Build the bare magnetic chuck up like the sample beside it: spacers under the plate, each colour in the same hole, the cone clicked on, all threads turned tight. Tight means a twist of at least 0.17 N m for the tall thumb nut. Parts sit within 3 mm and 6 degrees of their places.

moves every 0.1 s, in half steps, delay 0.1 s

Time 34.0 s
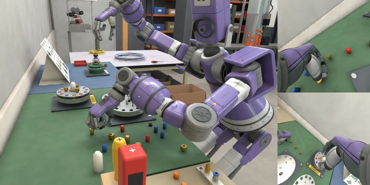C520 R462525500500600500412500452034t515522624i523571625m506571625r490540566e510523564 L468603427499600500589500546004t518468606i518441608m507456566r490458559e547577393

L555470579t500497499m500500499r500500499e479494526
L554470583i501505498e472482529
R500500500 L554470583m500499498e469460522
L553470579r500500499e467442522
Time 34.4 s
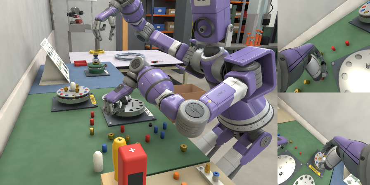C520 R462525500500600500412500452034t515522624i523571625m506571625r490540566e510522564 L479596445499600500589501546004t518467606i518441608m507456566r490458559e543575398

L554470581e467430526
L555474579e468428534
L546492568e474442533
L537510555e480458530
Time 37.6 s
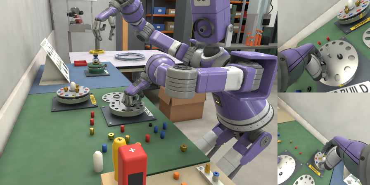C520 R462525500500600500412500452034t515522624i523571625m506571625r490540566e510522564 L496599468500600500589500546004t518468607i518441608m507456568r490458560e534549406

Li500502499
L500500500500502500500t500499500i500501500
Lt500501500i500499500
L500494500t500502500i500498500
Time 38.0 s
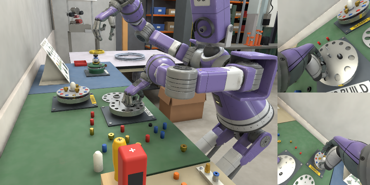C520 R462525500500600500412500452034t515522624i523571625m506571625r490540566e510523564 L496599468500600500589500545004t518468607i518441608m507456568r490458560e534549406

L500472500t500503500i500497500e502464502
L502454496500498500500t500504500i500497500e506444501
Re500496500 L521472478500486500500t499506500i499493500m500500502r500501502e513444494
L537506458500470500500t499503499m500500504r500501504e516454488
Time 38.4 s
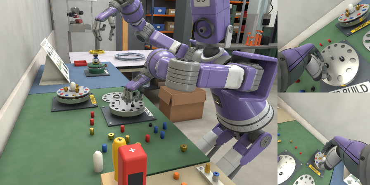C520 R462525500500600500412500452034t515522624i523571625m506571625r490540566e510523564 L496593468500600500588500547010t518472607i518438608m507456568r490458560e535543406

L547526447500462500500m500500505r500501505e518458486
L547524447500462500500e518458488
L547524447498462500500m500500502e515464490
L547524445498462498500m500500501e516474488
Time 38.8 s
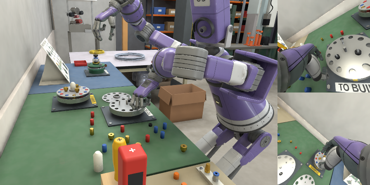C520 R462525500500600500412500452034t515522624i523571625m506571625r490540566e510523564 L506598457499600500573500569015t517474606i517432608m507456573r490459565e539533402

L542530451500466498500r500501501e512498483
L535532460500470500500e505506489
L523522477498482500500e500504496
Le500496500
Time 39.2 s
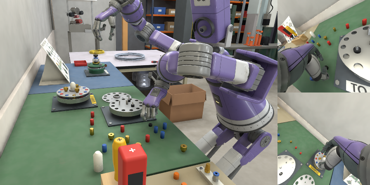C520 R462525500500600500412500452034t515522624i523571625m506571625r490540566e510522564 L515604447499600500554500584015t517474606i517432608m507456574r490460566e541531399

L500502500500500498500
hold
hold
hold
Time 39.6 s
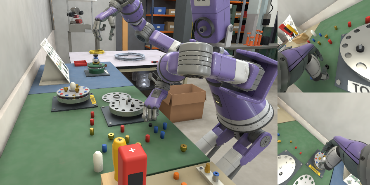C520 R462525500500600500412500452034t515522624i523571625m506571625r490540566e510522564 L515604447500600500554500584015t517474606i517432608m507456574r490460566e541531399

hold
L502516498500508500500t501495500i501506499
L502532496500514500500
L502534498500510500500
L500528500i500505500
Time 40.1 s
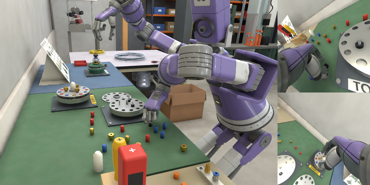C520 R462525500500600500412500452034t515522624i523571625m506571625r490540566e510522564 L516607446500600500557500582011t517472606i518435608m507456574r490460566e541533398

L500518500t500499500i500505500
L500510500t500498500
Lt500501500i500500499
Lt500498499i500502499m500500499r500499498
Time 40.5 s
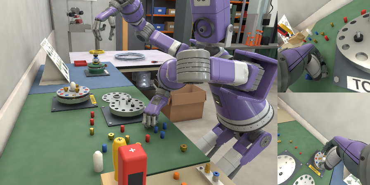C520 R462525500500600500412500452034t515522624i523571625m506571625r490540566e510522564 L516612446500600500559500580006t518469606i518441608m507456574r490460566e540535398

Lm500500497r500500497
Lr500500497
Lm500500497r500500497
Lm500500497
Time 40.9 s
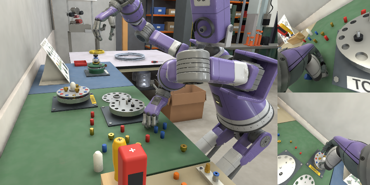C520 R462525500500600500412500452034t515522624i523571625m506571625r490540566e510522564 L516612446500600500559500580004t518468606i518441608m507456572r490460564e540536399

L500500500r500499498
L500496500
L500486500
L498472500
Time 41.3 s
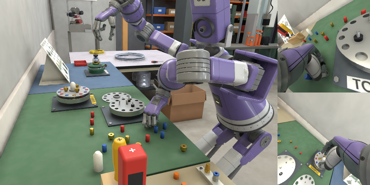C520 R462525500500600500412500452034t515522624i523571625m506571625r490540566e510522564 L516612446500600500559500580004t518468606i518441608m507456568r490459561e541535398

L491442507e512458503
L478418517500498500500
L453424536500492500500
L431448550500486500500
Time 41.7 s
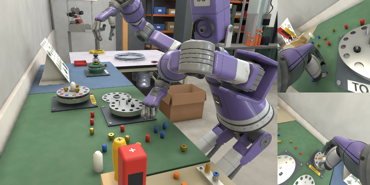C520 R462525500500600500412500452034t515522624i523571625m506571625r490540566e510523564 L513600448499600500559500581004t518468606i518441608m507456568r490459561e542528399

L422468559498482498500
L416476562500482500500t500499500i501504499
L418480562500484502500t500498500m500500499r500500499e467500585
L418482560500484502500i501505498e471504589
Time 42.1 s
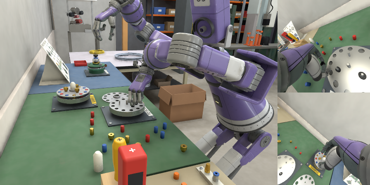C520 R462525500500600500412500452034t515522624i523571625m506571625r490540566e510523564 L497591460501600500549500587004t518468606i518441608m507456568r490459561e535526414

L427500553500486502500t500496498m500500498r500499498e474522577
L442518541500488502500i500506497m500499498r500499498e477544558
L467518522i501506497m500499498e484538532
hold
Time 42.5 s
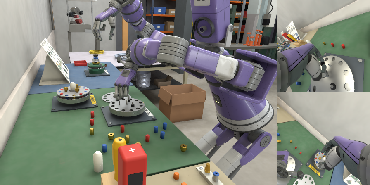C520 R462525500500600500412500452034t515522624i523571625m506571625r490540566e510523564 L482591471501600500539500592004t518467606i518441609m507456566r490458559e529531431

Li501505497r500500499
Lt500498499i501504498r500500501
Lm500501501
L498500500m500501502
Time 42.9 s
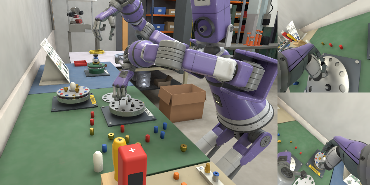C520 R462525500500600500412500452034t515522624i523571625m506571625r490540566e510522564 L481592472500600499539501592004t518467606i518441609m507455565r490458558e529533432

Lr500501501
hold
hold
L500504500
L498506498e499512494
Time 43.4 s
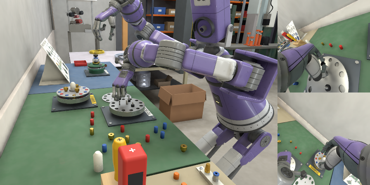C520 R462525500500600500412500452034t515522624i523571625m506571625r490540566e510522565 L481592472500600499539501592004t518467607i519441609m507456567r490459560e529533432

L498510498e497520494
L500510498e497522492
L500508500
L500508500
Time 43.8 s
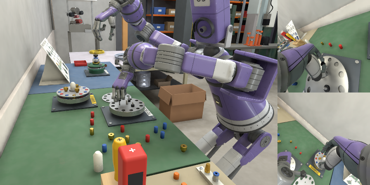C520 R462525500500600500412500452034t515522624i523571625m506571625r490540566e510523564 L480594472500600499539501592004t518467607i519441609m507456567r490459560e528536431

hold
hold
hold
L500508500
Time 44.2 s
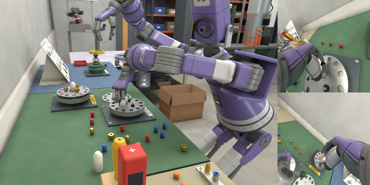C520 R462525500500600500412500452034t515522624i523571625m506571625r490540566e510523564 L480595472500600499539501592004t518467607i519441609m507456567r490459560e528537431

L500518500
L500520500
L500516500
L500512500
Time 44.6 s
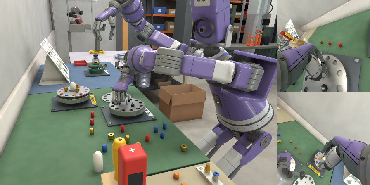C520 R462525500500600500412500452034t515522624i523571625m506571625r490540566e510523564 L480597472500600499539501592004t518467607i519441609m507456567r490459560e527539431

Re500498500 L500508500e499514496
hold
hold
hold
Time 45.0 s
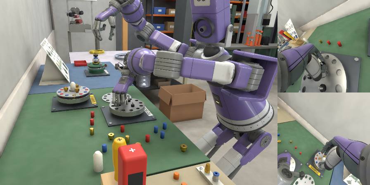C520 R462525500500600500412500452034t515522624i523571625m506571625r490540566e510522564 L480599472500600499539501592004t518467607i519441609m507456567r490459560e527541431

hold
Rt500502500i500499500m500499500 Lt500499500i500502499
Rt500508499i500497499m500497499r500500498 L500500500500502500500t500501500i500501500
Rt500503500i500499500m500499500r500500499 Li500499500
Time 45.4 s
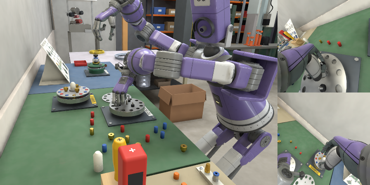C520 R462525500500600500412500452034t515522624i523571625m506571625r490540566e510522564 L480599472500600499539501592004t518467607i519441609m507456567r490459560e527541431

Rt500499500r500500501 L500494500t500502500i500498500
Rr500500501 L500472500t500503500i500497500
Ri500501500 L501452492500502500500t500503500i500497500
L507454461500516500500t499507500i499491499m500500503r500500502e520446452
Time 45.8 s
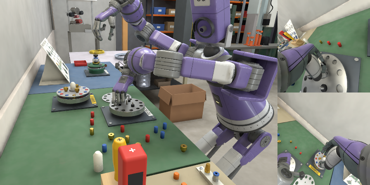C520 R462525500500600500412500452030t515525624i523570625m506570625r490540566e510522564 L480598472500600499539501592006t518469607i518440609m507456567r490459560e527540431

R505504495 L513466427500530500500t499507499i499490499m500500505r500501504e533444411
R524528471500502500500 L517472409502536498500m500500505r500501505e542462392
R543554449500504500500 L518476407502536498500t500502500i499497500m499500504e550478389
R554566440500504500500 L518474407500536500500r500500502
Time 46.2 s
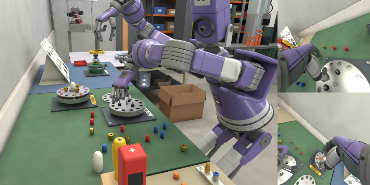C520 R463526499500600500412500452032t515524624i523570625m506570625r490540566e510523565 L482589461499600500552501585018t517477606i518430608m507456571r490460563e533530415

R556566436500504500500 L518474407500536500500r500500501
R556566436500506498500 L518474407500536500500m500500501r500500501
R554564438500506498500 L515476409500534500500
R554566438500504500500 L515474409500536500500
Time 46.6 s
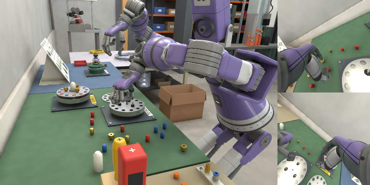C520 R476541484500600500410500456032t515524624i523571625m506570625r490540566e507527562 L487583439500600500576500565020t517478607i517429608m506456574r490460566e548529392

R554566438500504500500 L517474409500536500500
R554564438500506500500 L517474409500536500500
R556566436500506498500e483504441 L518474405498536500500
R556566436500506498500e484506437 L518474407498536500500
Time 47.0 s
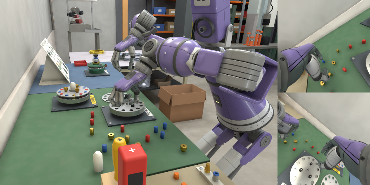C520 R486554473499600500409500459032t515524624i523571625m506570625r490540566e504529553 L490578422500600500589500546020t517478607i517429608m506456574r490460566e566532376

R554566436500504500500e484510432 L517476409500536498500
R554566436500504500500e487512426 L515484415500534500500
R554568436500506500500e490514422 L513494425500528500500
R556568438498506500500 L508500455500518500500
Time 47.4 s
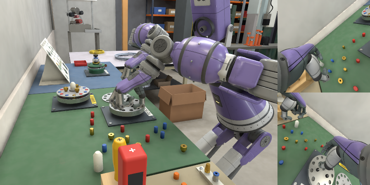C520 R499570457500600500407500463032t515524624i523571625m506570625r490540566e501530539 L494573400500600500598500518020t517478607i517429608m506456574r490460566e583537367

R556566438498506500500
R554564440500504500500
R554566438500504500500
R552568442500504500500
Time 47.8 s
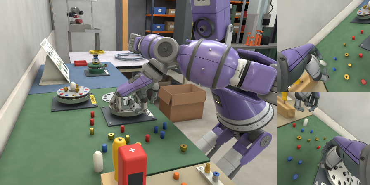C520 R511584444500600500406500467032t515524624i523571625m506570625r490540566e500535520 L495573395500600500599500510020t517478607i517429608m506456574r490460566e587538366

R542564451500504500500
R524540473
hold
R500500500
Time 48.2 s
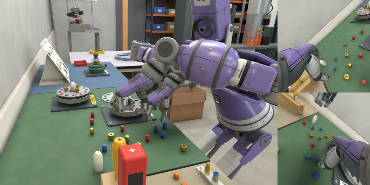C520 R520596434500600501405500470032t515524624i523571625m506570625r490540566e504541505 L495573395500600500599500510020t517478607i517429608m506456574r490460566e587538366

hold
hold
R498516500t500502500i500498500m500498500
R498530500498502500500t500504500i500496500m500496500
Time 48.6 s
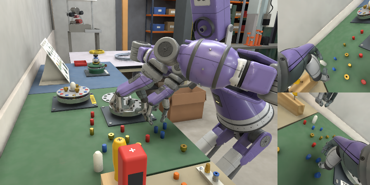C520 R520597434500600500405500470032t515524624i523571625m506570625r490540566e503541505 L495573395500600500599500510020t517478607i517429608m506456574r490460566e587538366

R500532498m500496500
R500526498500500500500t500503500i500496500m500496500
R500518500t500503500i500496500m500496500
R500510502t500503500i500496500m500496500
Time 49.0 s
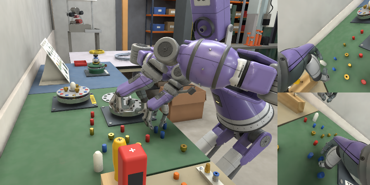C520 R520603433500600500405500470024t515527624i523566625m506566625r490540566e503545504 L495573395500600500599500510020t517478607i517429608m506456574r490460566e587538366

Rt500503500i500496500m500496500
R500500500t500503500i500496500m500496500
Rt500503500i500496500m500496500
Rt500503500i500496500m500495500
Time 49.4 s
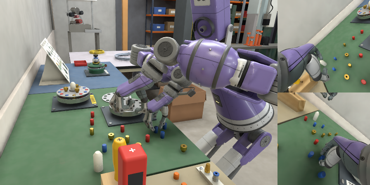C520 R520604434500600500405500470016t515531624i523561625m506561625r490540566e503545504 L495573395500600500599500510020t517478607i517429608m506456574r490460566e587538366

Rt500503500i500496500m500495500
Rt500499500i500495500m500495500
Rt500502500i500499500m500500499
Rt500507498i499498499m500499498r500500499
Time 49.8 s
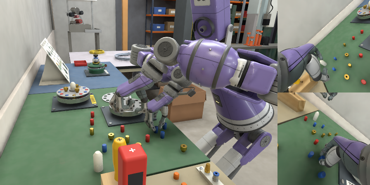C520 R520604434500600500405500470010t515532624i524558626m506556626r490540566e503545504 L495573395500600500599500510020t517478607i517429608m506456574r490460566e587538366

Rt501511497m500499498r500500497
R500496500t501509497i499497498m500497499
R500486500i499495498m500496499r500500497
R498470502t500507498r500500497
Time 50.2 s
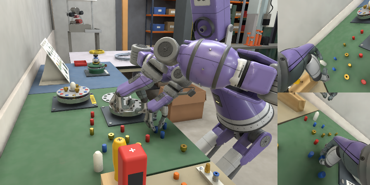C520 R520604434500600500405500470009t516534624i523558625m506557625r490540563e503545504 L495573395500600500599500510020t517478607i517429608m506456574r490460566e587538366

R487446510500504500500
R473430521500510500500r500500497
R451446538500522500500e495452542
R431474554500532500500r500501497e494458552
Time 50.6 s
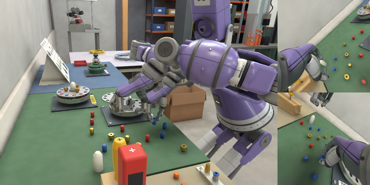C520 R517593436500600500404500473008t516534624i523558625m506556625r490540560e503539508 L495573395500600500599500510020t517478607i517429608m506456574r490460566e587538366

R418486562500536500500e491474559
R415492566502536500500 L500500500
R415496566502536500500r500501498e493488558
R415496564500536500500e499476554
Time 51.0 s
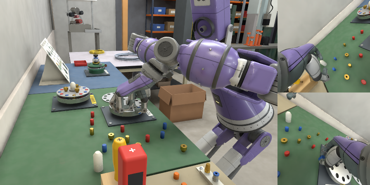C520 R501589449500600500400500498008t516534624i523558625m506556625r490541557e501534520 L495573395500600500599500510020t517478607i517429608m506456574r490460566e587538366

R415492564500536500500
R417494566500538500500
R422502561500534500500
R433510552502528500500
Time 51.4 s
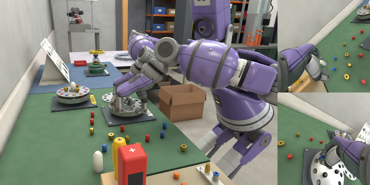C520 R482588462500600499403501526008t516534624i523558625m506556625r490542556e500531531 L495573395500600500599500510020t517478607i517429608m506456574r490460566e587538366

R460508529502518502500
hold
R500500500
hold
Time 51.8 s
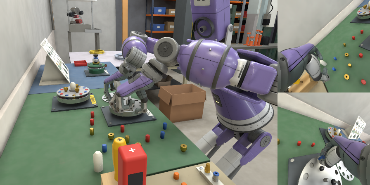C520 R473589470500600500408500539008t516534624i523558625m506556625r490542556e500533535 L495573395500600500599500510020t517478607i517429608m506456574r490460566e587538366

hold
hold
hold
R500504500
R500510500
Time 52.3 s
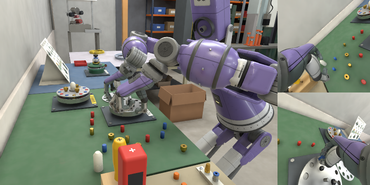C520 R473589470500600500408500539008t516534624i523558625m506556625r490542556e500533535 L495573395500600500599500510020t517478607i517429608m506456574r490460566e587538366

R500514502
R500516500
R500516500
R500514500
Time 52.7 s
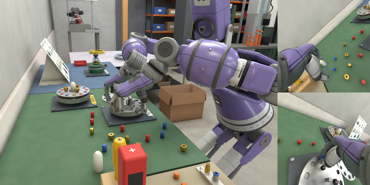C520 R473592470500600500408500539008t516534624i523558625m506556625r490542556e499534535 L495573395500600500599500510020t517478607i517429608m506456574r490460566e587538366

R500508500
hold
hold
hold
Lt500502504i500496506m500500504
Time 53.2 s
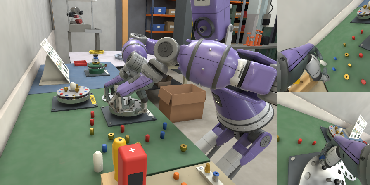C520 R473594470500600500408500539008t516534624i523558625m506556625r490542556e499535535 L495573395500600500599500510020t517478607i517429608m506456574r490460566e587538366

Lt500510513i501486515m499495523
Lt500523517i503474516m499472544
Lt499530512i503474510m500448544
Lt498524504i503482502m501445526
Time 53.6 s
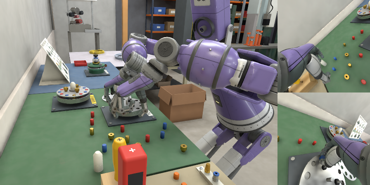C520 R473594470500600500408500539008t516534624i523558625m506556625r490542556e499535535 L495573395500600500599500510054t517494623i518407625m505443610r490460566e587538366

Li505494500m501466507
Li504497499m501483500
hold
hold
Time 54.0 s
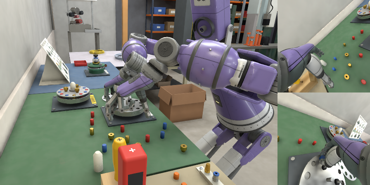C520 R473594470500600500408500539008t516534624i523558625m506556625r490542556e499535535 L495573395500600500599500510096t515512623i523397625m506396626r490460566e587538366

hold
Rt500506499i500497499m500497499r500501500 Lt500493501i500501500m500502500
R500500500500502500500t500502500i500499500m500499500 Lt500488501i500506500m500508500
Rt500499500i500501500m500501500r500499500 Lt500485501i500509500m500512500
R500496500i500502500m500502500r500499500 Lt499487500m500512500
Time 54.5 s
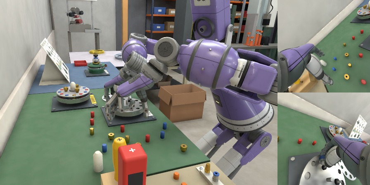C520 R473594470500600500408500540009t515533624i524558625m506556625r490543556e499535535 L495573395500600500599500510087t516503624i523403627m506399625r490460566e587538366

R500480500t500498500i500502500m500502500 Lt499488500i501508499m500512500
R504462499t500498500i500502500m500503500 Lt500486500i501509499m500512500
R530460486500494500500t500494500i500506500m500507500r500500502 Lt500485500i500510500m500512500
R558466471500488498500t500491500i500510500m500511500r500499505e511462477 Li500512500m500512500
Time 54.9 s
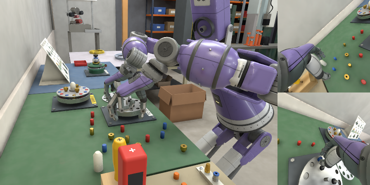C520 R474589469500600500408500539014t515531624i524561625m506559625r490542556e500533535 L495573395500600500599500510057t515487624i524415625m506415626r490460566e587538366

R580486460500486500500t500494500r500499507e515456464 Lt500498500i500512500m500512500
R588508455500484500500m500506500e510476455 Lt500499500i500505500m500505500
R594518453500482498500t500499500r500499505e507494446 Lt500498500i500505500m500505500
R594518453500482498500 L500500500t500496499i500502499m500501499r500500499
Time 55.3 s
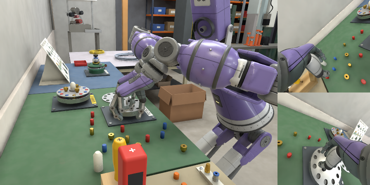C520 R492587460500600500404500528031t515524624i524570625m506570625r490541563e502526528 L495573395500600500599500510039t515480624i524426625m506426626r490460566e587538366

R593518453500484500500 Lt500499500i500503500m500502500r500500501
R594518453500484500500r500500501 Lt500499500m500502500r500499500
R594518453500482498500 Lt500495499i500503500m500503499r500500498
R594520453500482498500e527492427 Lt500499500i500501500m500501500r500500499
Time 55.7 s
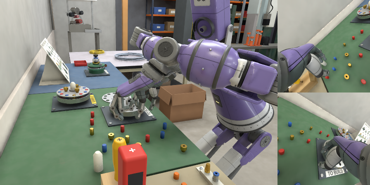C520 R509591452499600500402499518032t515523624i524570625m506570625r490540565e504527514 L495573395500600500599500510035t515478624i524428625m506428625r490460566e587538366

R588524455500484498500e525510427 Lt500501500i500499500m500499500r500500501
R575526461500486500500e518536434 Li500499500
R545518477 Li500499500r500500501
R515508492
